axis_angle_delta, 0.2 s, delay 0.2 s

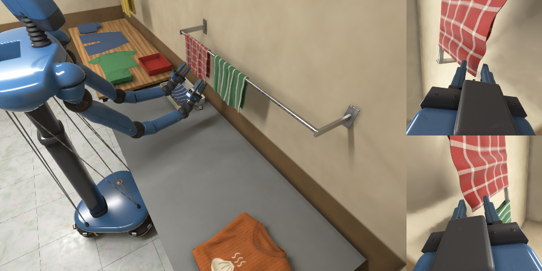R 755 -113 357, 70 11 71, -70 -11 71, 42. L 763 108 366, 70 -11 70, 69 -11 -71, 36. Base. Camera 135 -1213 1133, 35 62 -70, 87 -50 -1

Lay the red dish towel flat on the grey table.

right position: 0.2 0.0 0.9; rotation: -0.20 0.97 -0.12 0.1
left position: 0.2 0.0 1.1
base: 0.0 0.0 0.0
